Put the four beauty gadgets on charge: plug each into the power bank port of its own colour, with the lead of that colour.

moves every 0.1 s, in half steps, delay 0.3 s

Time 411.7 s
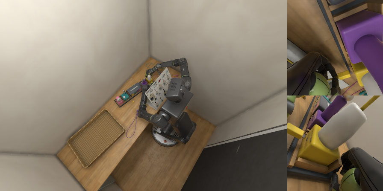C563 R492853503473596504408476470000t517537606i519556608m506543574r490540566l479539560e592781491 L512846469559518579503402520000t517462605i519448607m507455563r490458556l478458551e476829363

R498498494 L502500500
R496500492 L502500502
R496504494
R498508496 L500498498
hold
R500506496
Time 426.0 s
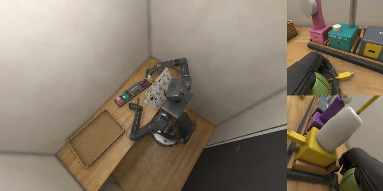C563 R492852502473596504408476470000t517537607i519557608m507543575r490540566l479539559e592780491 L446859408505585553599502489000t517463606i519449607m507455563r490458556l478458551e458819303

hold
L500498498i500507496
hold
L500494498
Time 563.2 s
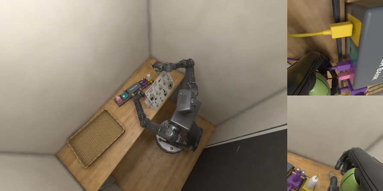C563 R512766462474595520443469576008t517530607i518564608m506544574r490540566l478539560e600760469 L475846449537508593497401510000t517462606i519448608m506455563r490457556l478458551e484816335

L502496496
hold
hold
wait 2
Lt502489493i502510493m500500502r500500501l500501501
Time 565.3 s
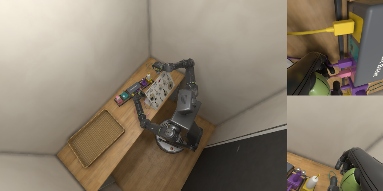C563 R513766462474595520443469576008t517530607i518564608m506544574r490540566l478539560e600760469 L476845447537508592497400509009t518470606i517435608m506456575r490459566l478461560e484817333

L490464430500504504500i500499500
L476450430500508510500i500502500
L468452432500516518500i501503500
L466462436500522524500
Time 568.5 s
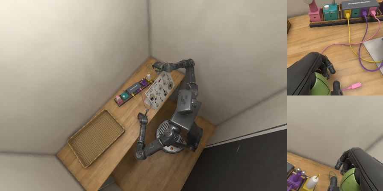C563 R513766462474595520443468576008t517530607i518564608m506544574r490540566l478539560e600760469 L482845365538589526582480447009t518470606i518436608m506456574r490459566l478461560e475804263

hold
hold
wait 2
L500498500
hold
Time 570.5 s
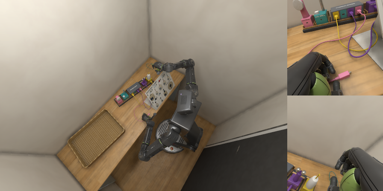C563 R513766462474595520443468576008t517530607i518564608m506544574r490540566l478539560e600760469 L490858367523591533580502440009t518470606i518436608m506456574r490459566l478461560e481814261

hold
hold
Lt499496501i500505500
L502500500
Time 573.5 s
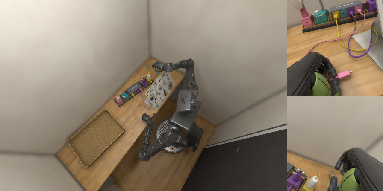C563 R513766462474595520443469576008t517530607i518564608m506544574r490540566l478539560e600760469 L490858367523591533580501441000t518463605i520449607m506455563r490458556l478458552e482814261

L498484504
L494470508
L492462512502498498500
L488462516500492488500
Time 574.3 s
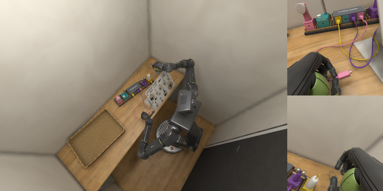C563 R513766462474595520443468576008t517530607i518564608m506544574r490540566l478539560e600760469 L488850371527590534582497444000t518463605i520449607m506455563r490458556l478458552e479813264

L484482520500480468500
L484482520500482468500e486492522
L484482518500482468500
L484482518500482468500
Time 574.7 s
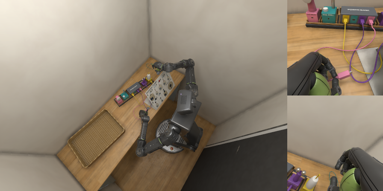C563 R513766462474595520443469576008t517530607i518564608m506544574r490540566l478539560e600760469 L484845376542582539586477455000t518463605i520449607m506455563r490458556l478458551e476812269

L484482520500482468500
L486482520500482468500
L486482518500480468500
L486482518500480468500
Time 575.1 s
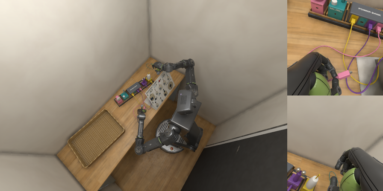C563 R513766462474595520443468576008t517530607i518564608m506544574r490540566l478539560e600760469 L481841381555570545583456467000t518463605i520449607m506455563r490458556l478458551e473811274

L484482520500482468500
L486484520500482468500
L486484518500482466500
L486484518500482468500
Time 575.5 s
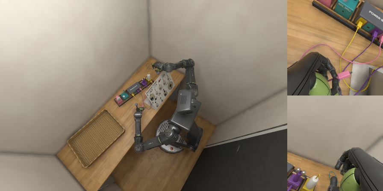C563 R513766462474595520443468576008t517530607i518564608m506544574r490540566l478539560e600760469 L478837385564555554574436478000t518463605i520449607m506455563r490458556l478458551e472812278

L486482518500480468500
L488482518500482468500
L488484518500482470500
L490486516498484474500
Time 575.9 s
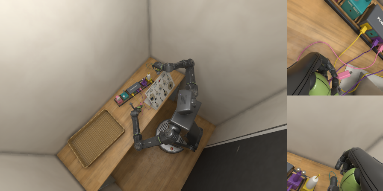C563 R513766462474595520443468576008t517530607i518564608m506544574r490540566l478539560e600760469 L475833390567539563559420488000t518463605i520449607m506455563r490458556l478458551e472813283

L492488512500488478500
L496490506500492484500
L498494502500494492500
hold
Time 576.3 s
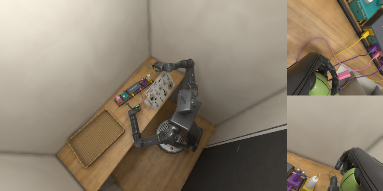C563 R513766462474595520443468576008t517530607i518564608m506544574r490540566l478539560e600760469 L472830395566526571541409495000t518463605i520449607m506455563r490458556l478458551e472814287

hold
hold
hold
hold
L502500496500500498500
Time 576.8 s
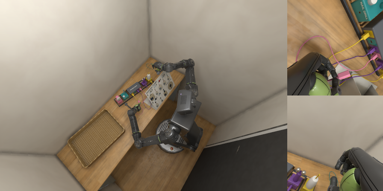C563 R513766462474595520443468576008t517530607i518564608m506544574r490540566l478539560e600760469 L471829396565522573536407496000t518463605i520449607m506455563r490458556l478458551e472814288

hold
L502498498
hold
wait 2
Re508484496
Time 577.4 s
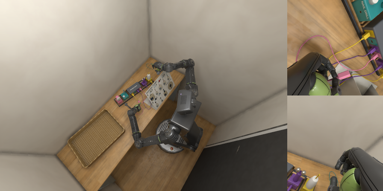C563 R513766462474595520443468576008t517530607i518564608m506544574r490540566l478539560e600760469 L471829395565521573535407496000t518463605i520449607m506455563r490458556l478458551e472814288

Re518472494
Re520468492
Re518466490
Re516470490
Re516470490
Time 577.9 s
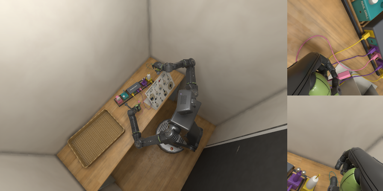C563 R513766462474595520443468576008t517530607i518564608m506544574r490540566l478539560e602757468 L471829396565521573535407496000t518463605i520449607m506455563r490458556l478458551e472814288

Re516468488
Re514466486
Re514468486
Re512466484
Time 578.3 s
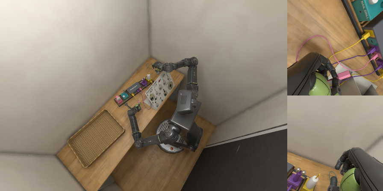C563 R513766462474595520443469576008t517530607i518564608m506544574r490540566l478539560e606750466 L471829396565521573535407496000t518463605i520449607m506455563r490458556l478458551e472814288

Re512470486
R502498498
R502498498
hold
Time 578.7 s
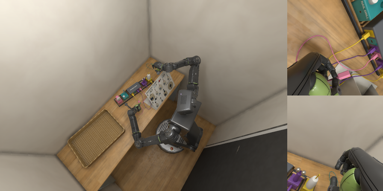C563 R513766462474595520443468576008t517530607i518564608m506544574r490540566l478539560e609743463 L471829396565521573535407496000t518463605i520449607m506455563r490458556l478458551e472814288

hold
B502502500
B508509500
B517520500
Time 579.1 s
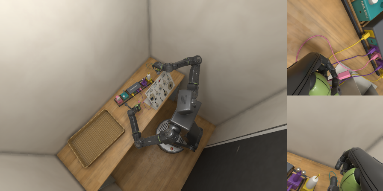C563 R513766462474595520443468576008t517530607i518564608m506544574r490540566l478539560e610741462 L471829396565521573535407496000t518463605i520449607m506455563r490458556l478458551e472814288

B527531500
B534539501
B538544501
B537544500
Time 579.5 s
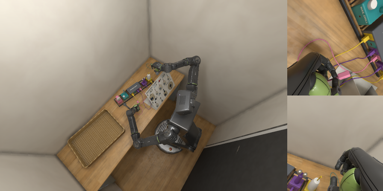C563 R508766460473594520443468576008t517530607i518564608m506544574r490540566l478539560e605741460 L466828394565522573536407496000t518463605i520449607m506455563r490458556l478458552e467814286

B533539500
B526530500
B517519500
L510494502500500502500 B507508500
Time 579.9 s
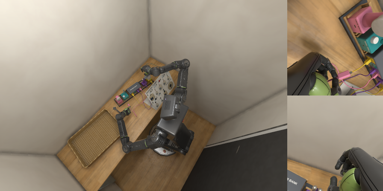C563 R481766452475595520442469576008t517530607i518564608m506544574r490540566l478539560e582741453 L440830385565521573535406496000t518463605i520449607m506455563r490458556l478458551e445814279

hold
hold
hold
hold
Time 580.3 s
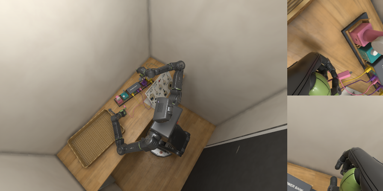C563 R473766449474595520443468576008t517530607i518564608m506544574r490540566l478539560e572742449 L432829382565521573535407496000t518463605i520449607m506455563r490458556l478458551e433814275

L494502498
hold
hold
hold
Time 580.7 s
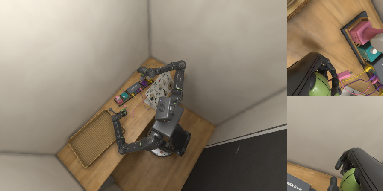C563 R474766449474595520443468576008t517530607i518564608m506544574r490540566l478539560e571741450 L433829383565522573536407496000t518463605i520449607m506455563r490458556l478458551e433814275

hold
hold
R494504496500496498500 L498500500500500498500
R486512494500492498500 L498502502500498496500
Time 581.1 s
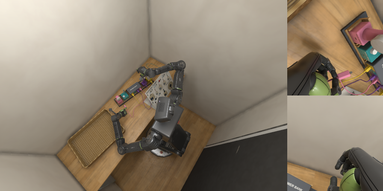C563 R474766449474595520443468576008t517530607i518564608m506544574r490540566l478539560e571741449 L433829383565521573536407496000t518463605i520449607m506455563r490458556l478458551e433814275

R476526494500486496500 L498504504500496494500
R468538492500480494500 L496506504498496492500
R456552488500472492500 L494510508498494488500
R446560486500468492500 L492514512498492484500
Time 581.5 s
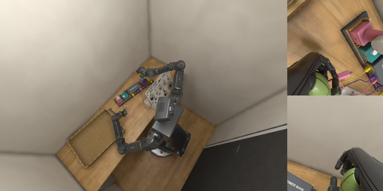C563 R472768449474595519439469573008t517530607i518564608m506544574r490540566l478539560e570742450 L432829383565520574534406496000t518463605i520449607m506455563r490458556l478458551e433814276

R442566484502464492500e462506506 L490518514498490482500
R440566486502464492500 L488518514498488480500
R442566484500464492500 L488520514498488478500
R444570486500464490500 L488520514498488478500
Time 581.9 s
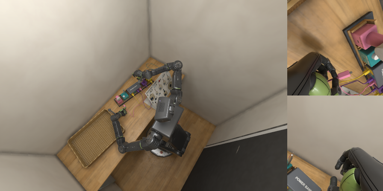C563 R461780446477596514423474559008t517530607i518564608m506544574r490540566l478539560e565744451 L430832386563515576524403499000t518463605i520449607m506455563r490458556l478458551e434816278

R452580490500464492500 L488520516496490480500
R462590494500464492500 L488520516496490480500
R470596500500464492500e460530506 L488518518498490482500
R474598502500466492500e460530504 L488518518498492486500
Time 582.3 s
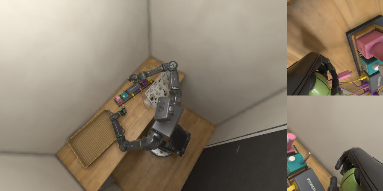C563 R449795444482598509409480536008t517530607i518564608m506544574r490540566l478539560e555746453 L427836390558507582508400502000t518463605i520449607m506455563r490458556l478458551e435818282

R478596502500468492500e456534502 L488518518
R480594502500470492500e454536500 L490516516500498498500
R486580500502480496500 L492512512
R494566498502490500500 L492510508
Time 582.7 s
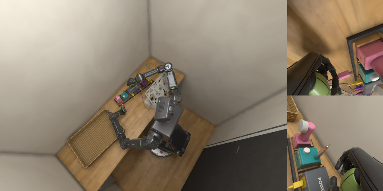C563 R442817444487599504402486511008t517530607i518564608m506544574r490540566l478539560e546753454 L424841394553502585496400505000t518463605i520449607m506455563r490458556l478458551e436820287

R502546496500496500500 L496504506
R502530498 L498502504
R502518498 L500500500
R502514496
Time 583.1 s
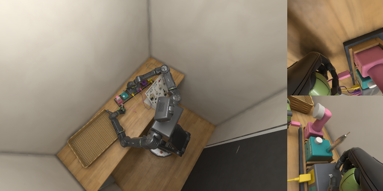C563 R439834444490599503401490498008t517530607i518564608m506544574r490540566l478539560e539760454 L422844397553502585496400504000t518463605i520449607m506455563r490458556l478458551e437820291

R500508496
hold
R502500498
hold
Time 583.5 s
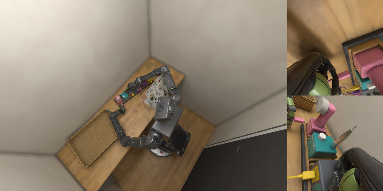C563 R439838444490599503401490498008t517530607i518564608m506544574r490540566l478539560e538763454 L422844398553502585496400505000t518463605i520449607m506455563r490458556l478458551e437820292

R502498498
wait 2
R502498496500498504500 L500498498500502500500
R502498496500496506500 L498500500500504498500
R502500498500494508500 L494502504500506496500
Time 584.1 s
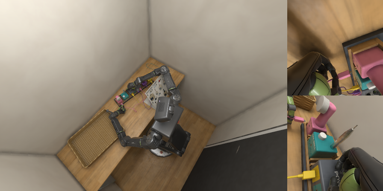C563 R439838444490599503401490498008t517530607i518564608m506544574r490540566l478539560e538763454 L422844398553502585496400505000t518463605i520449607m506455563r490458556l478458551e437820292

R502502498500494510500 L492504506500506496500
R502504498500496506500 L490504506500508496500
R502508498500498502500t500499500 L492504504500508496500
R502510498500498502500 L492502502500506498500
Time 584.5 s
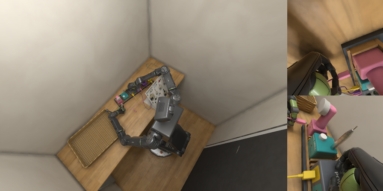C563 R439838444485599503401485495008t517531606i518564608m506544574r490540566l478539560e539764455 L421845398555501583494400505000t518463605i520449607m506455563r490458556l478458551e436819295

R502510498 L496502502
hold
Rt500499502
Rt500498502 L500498498
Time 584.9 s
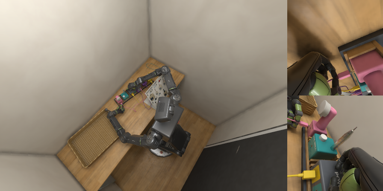C563 R439839444482598502402482493008t517531605i518564608m506544574r490540566l478539560e540765455 L419846399559499580492400505000t518463605i520449607m506455563r490458556l478458551e436817300

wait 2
Rt501498502
R502512500 L500500500500502498500
R504516500t501498503 L502502504500504498500
R504518500 L502500506500504498500
R504522500 L498500506
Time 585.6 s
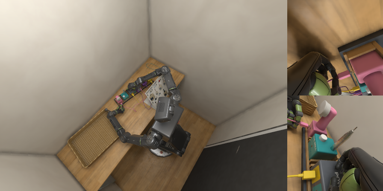C563 R439838444482598502402482493008t517530606i518564608m506544574r490540566l478539560e540765455 L419846399559500580492400505000t518463605i520449607m506455563r490458556l478458551e436816301

L496500504500502500500
L496500504
R504522500 L496498506
Rt501497504 L496498506
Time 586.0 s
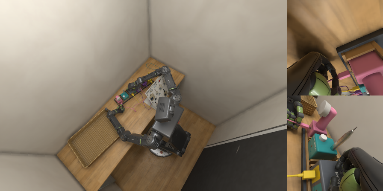C563 R439839444482598502402482493008t517531605i518564608m506544574r490540566l478539560e540765455 L419847400561499579491401505000t518463605i520449607m506455563r490458556l478458551e436815304

L494498506
Rt501496504
hold
hold
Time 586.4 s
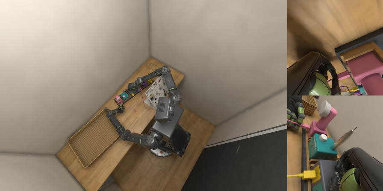C563 R439839444482598502402482493008t517531606i518564608m506544574r490540566l478539560e540765455 L418847401562499579491401506000t517463605i520449607m506455563r490458556l478458551e436814306

hold
R504524500t502495505 L496496506
R504528502 L494496510
R504530502 L494496510
R504532502t502494505
hold
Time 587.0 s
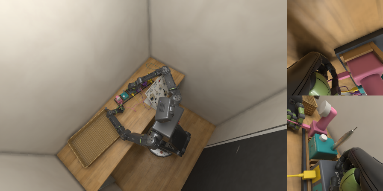C563 R439839444482598502402482493008t517531606i518564608m506544574r490540566l478539560e540765455 L418847401562499579491401506000t517463605i520449607m506455563r490458556l478458551e436814307

hold
Rt503493505 L492496510
Rt503493506 L488496514
L488494516
Rt503493506 L490494516
